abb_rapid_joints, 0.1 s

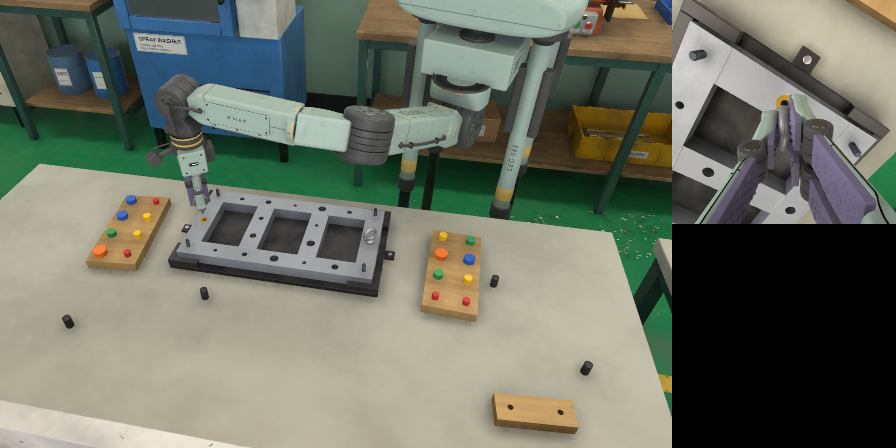R joints 7 109 92 71 72 94 -38, 667 -422 96, 0 0 -100, -64 -77 0, 7. Torso joints 572. Base. Camera 1320 262 806, -67 -35 -66, -47 88 1
MoveAbsJ [7.2,108.6,92.0,70.7,71.9,94.1,-38.2], vmax, fine, tool0;
g_MoveTo 7.4;
Set_torso [571.9];
Set_base [0.0,0.0,0.0];

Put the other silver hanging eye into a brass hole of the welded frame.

MoveAbsJ [7.1,108.0,92.4,71.4,72.3,93.3,-38.5], vmax, fine, tool0;
g_MoveTo 0.0;
Set_base [-0.1,-0.1,0.0];
